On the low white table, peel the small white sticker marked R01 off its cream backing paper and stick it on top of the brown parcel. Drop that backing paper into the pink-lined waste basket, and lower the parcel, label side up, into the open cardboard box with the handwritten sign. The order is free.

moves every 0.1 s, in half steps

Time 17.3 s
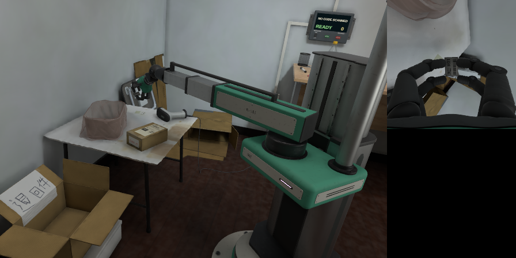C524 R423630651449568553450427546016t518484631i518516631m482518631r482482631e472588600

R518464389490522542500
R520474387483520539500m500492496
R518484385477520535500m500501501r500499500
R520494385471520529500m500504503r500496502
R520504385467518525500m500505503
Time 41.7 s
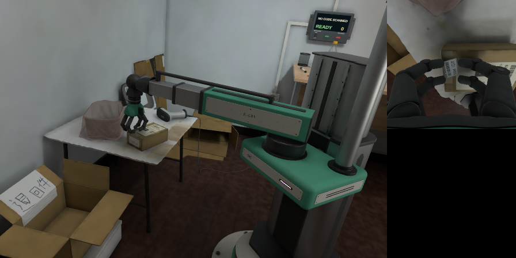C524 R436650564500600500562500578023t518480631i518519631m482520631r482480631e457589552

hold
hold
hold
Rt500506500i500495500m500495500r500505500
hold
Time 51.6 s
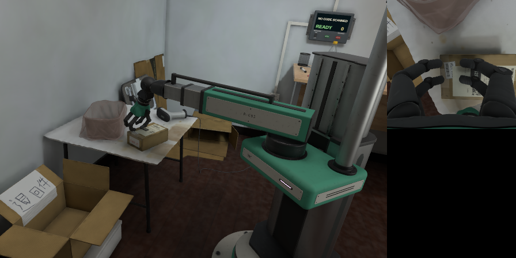C524 R436646568468593518563506577029t518477631i518522631m482522631r482477631e477589544

R494448560522520549500
R491442578522520547500
R487442593520520541500
R484446601517518535500
R482454609513518530500
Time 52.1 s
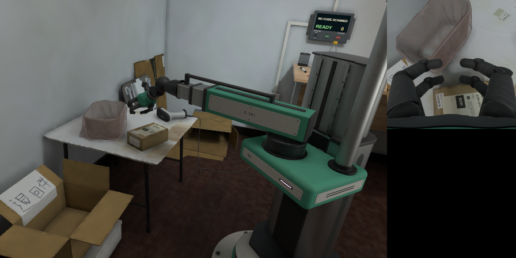C524 R432630591441568542571520567029t518477631i518522631m482522631r482477631e489588550

R482462613509518524500
R482474615507516518500
R482482615502516512500
R480494619498516506500
R480504619494516502500
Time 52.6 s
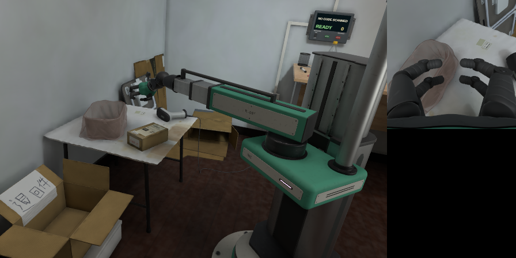C524 R427624623439558554577529556029t518477631i518522631m482522631r482477631e483588573

R480516617488516498500
R480524615484516495500
R480536615478518491500
R480544609473518487500
R482550603469518481500
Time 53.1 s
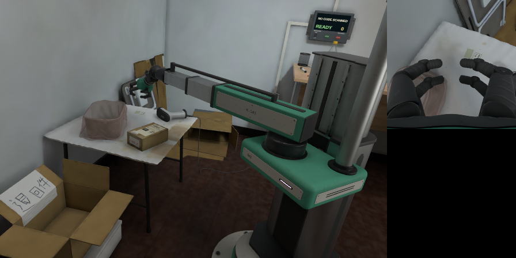C524 R422632655452571551587532537029t518477631i518522631m482522631r482477631e469588606

R483554591465516477500
R485554579459518476500
R486550567457518474500
R488544548457518472500
R491534532457518470500
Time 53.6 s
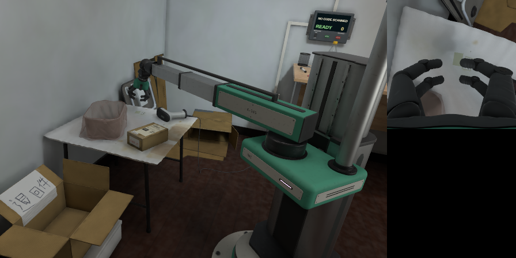C524 R419647674478594525597520512029t518477631i518522631m482522631r482477631e449588640

R495522518463516471500
R498512508471514475500
R500506502479510483500
R498502500486506489500
hold
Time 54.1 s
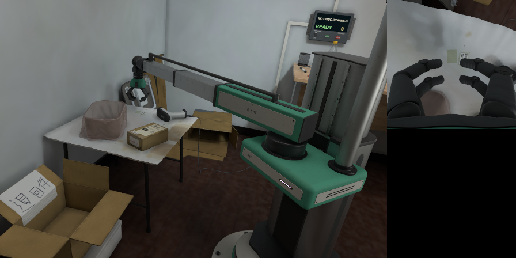C524 R419650676499600501600501497029t518477631i518522631m482522631r482477631e436589657

R500500500498500498500
hold
hold
hold
R498510500e498508500
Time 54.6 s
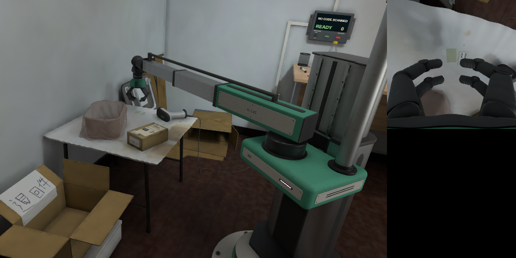C524 R419650676500600500600500497029t518477631i518522631m482522631r482477631e435589657

R498526500e498526502
R500542500e500538502
R500552500e500544502
R500556500e500544502
R500556500e500544502
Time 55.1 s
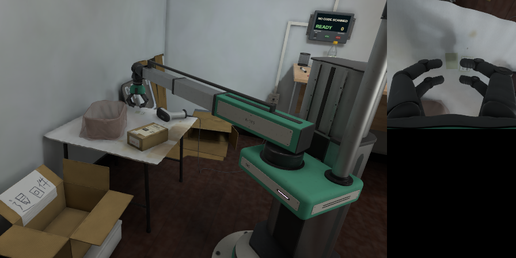C524 R419661676500600500600500497029t518477631i518522631m482522631r482477631e435599657

R500552500e500544502
R500542500e500542502
hold
R500504500
hold
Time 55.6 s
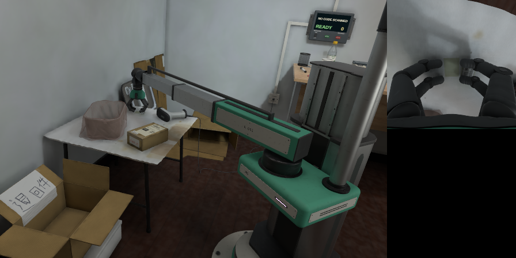C524 R419668676500600500600500497029t518477631i518522631m482522631r482477631e435607657

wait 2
R500502500
hold
R500504500
R500506500
R500508500
